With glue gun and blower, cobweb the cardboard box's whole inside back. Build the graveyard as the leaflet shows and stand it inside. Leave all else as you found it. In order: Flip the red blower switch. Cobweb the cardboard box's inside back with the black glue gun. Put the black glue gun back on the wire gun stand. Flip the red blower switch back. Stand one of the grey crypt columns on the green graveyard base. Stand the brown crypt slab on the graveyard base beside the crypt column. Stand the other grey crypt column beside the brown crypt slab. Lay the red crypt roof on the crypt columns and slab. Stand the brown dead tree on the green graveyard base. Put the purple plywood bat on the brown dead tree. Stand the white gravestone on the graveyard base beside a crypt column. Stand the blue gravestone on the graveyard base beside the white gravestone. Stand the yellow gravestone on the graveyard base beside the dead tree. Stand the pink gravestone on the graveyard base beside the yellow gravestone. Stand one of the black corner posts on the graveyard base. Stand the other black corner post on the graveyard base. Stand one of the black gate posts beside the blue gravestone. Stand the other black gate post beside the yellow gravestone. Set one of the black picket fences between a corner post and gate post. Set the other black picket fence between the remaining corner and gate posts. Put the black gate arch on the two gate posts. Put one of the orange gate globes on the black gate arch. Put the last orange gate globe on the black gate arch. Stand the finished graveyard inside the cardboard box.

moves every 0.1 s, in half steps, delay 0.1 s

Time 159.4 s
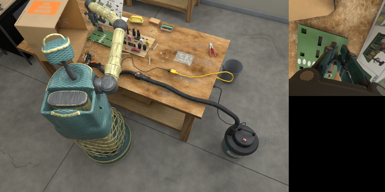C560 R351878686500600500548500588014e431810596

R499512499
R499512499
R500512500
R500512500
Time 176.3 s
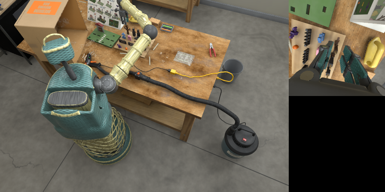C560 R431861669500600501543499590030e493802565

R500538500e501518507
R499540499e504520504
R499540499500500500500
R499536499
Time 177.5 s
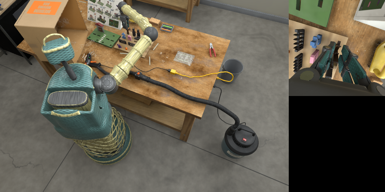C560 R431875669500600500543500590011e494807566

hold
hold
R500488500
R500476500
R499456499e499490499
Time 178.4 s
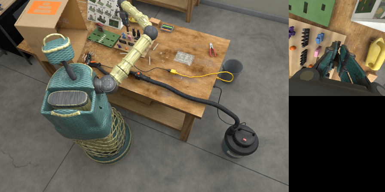C560 R431862669500600501543500590010e493803565

R492418500e487474501
R480440496
R465464494
R442494493500502500500
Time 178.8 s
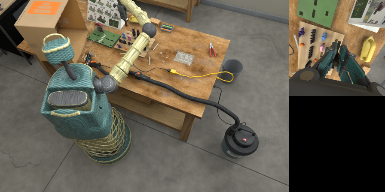C560 R428845668500600500543500590010e490795565

R423520489500504500500e473500521
R410538487499504499500e470508527
R407546486500504500500e467508529
R410546487500504500500e466508528
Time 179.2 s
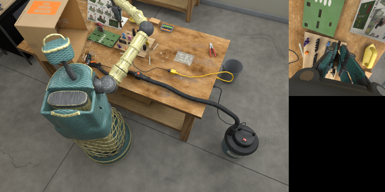C560 R411850666501600500545500589010e483795571

R417548486499504501500e467512527
R434550489e475516523
R455550492501502501500e483516518
R476546494e494518511
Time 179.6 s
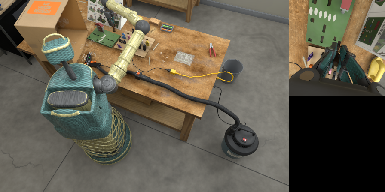C560 R397859663501600500547500588010e478797575

R492540497
R497528500
R500518500
R499508499
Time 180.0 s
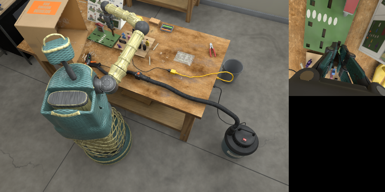C560 R394868663500600500548500588010e477801576

hold
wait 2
R500500500
R500504500
R500510500
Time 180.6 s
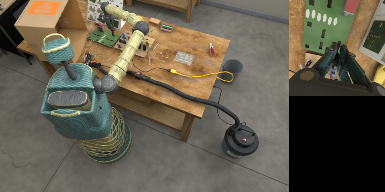C560 R394869663500600500548500588010e477801576

R500512500
R500510500
R499510499
R499512499
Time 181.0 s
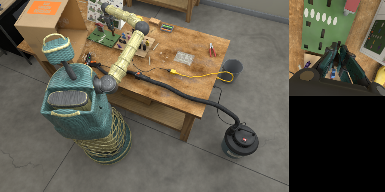C560 R394871663500600500548500588010e477802577

R500512500
R500510500
R500510500
R499508499e500508503
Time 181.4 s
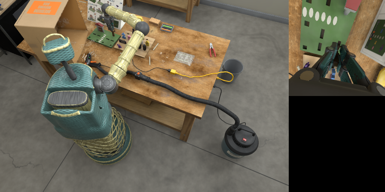C560 R394874663500600500548500588010e477803577

R499504499e501508501
Re501504501
hold
hold
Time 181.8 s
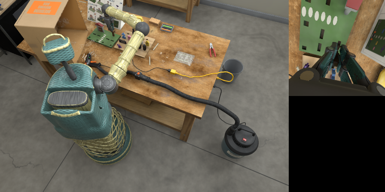C560 R394875663500600500548500588010e478804577

hold
R500502500499500499515
hold
hold
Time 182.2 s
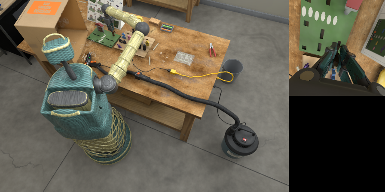C560 R394875663501600500548500588015e477804577

hold
hold
hold
R497496500
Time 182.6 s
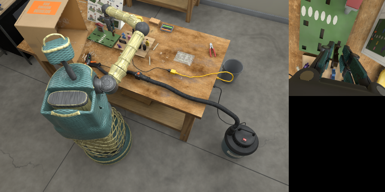C560 R394875663501600500548500588026e477804577

R499488499
R500476500
R500456500
R499440499e499478493
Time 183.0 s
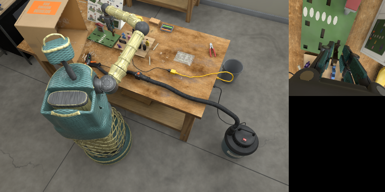C560 R394872663501600500548500588026e477802577

R499428496500502500500e499474490
R503428492e504472486
R511448477500504500500e517476480
R521476457500508500504e536486471
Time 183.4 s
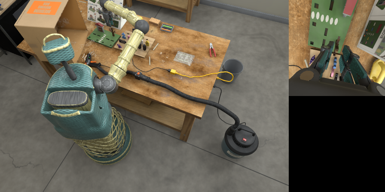C560 R394857661501600500549500587026e477797575

R532508437500512500500e555500462
R538532423500516500506e566508454
R540546416499518501500e569512449
R540548410499518501500e570516446
